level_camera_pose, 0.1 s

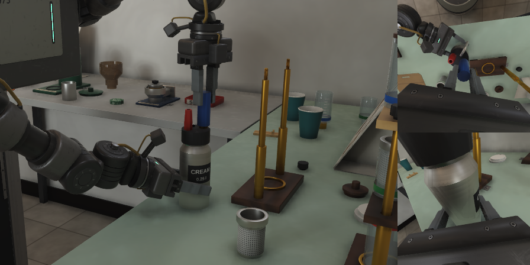R 5 408 968, 85 34 40, 42 0 -91, 65. L 16 221 973, 0 100 0, 72 0 70, 26. Camera 454, 1 29 96, 100 -2 0
R501602492585534540542500409065 L504555493500600500572500570026

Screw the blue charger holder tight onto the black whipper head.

R501602492585535540542500409056 L504555493500600500579500562000
